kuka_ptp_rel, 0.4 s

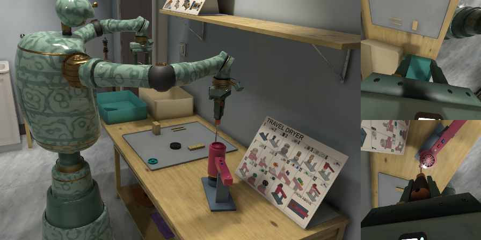R joints 99 52 -93 70 129 -113 113, 543 -404 317, 0 0 -100, -84 -54 0, 33. L joints 111 47 -93 104 144 -118 8, 445 224 391, 0 -1 -100, -100 -1 0, 50. Torso joints 414. Base. Camera -168 -1437 792, 43 82 -38, 89 -45 3

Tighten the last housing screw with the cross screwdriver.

R: PTP_REL {A1 -5.13, A2 -0.68, A3 8.90, A4 0.08, A5 -2.00, A6 -5.43, A7 -46.35}
R: GRIP(22.8)
L: PTP_REL {A1 0.00, A2 0.05, A3 0.01, A4 0.06, A5 -0.01, A6 0.01, A7 0.00}
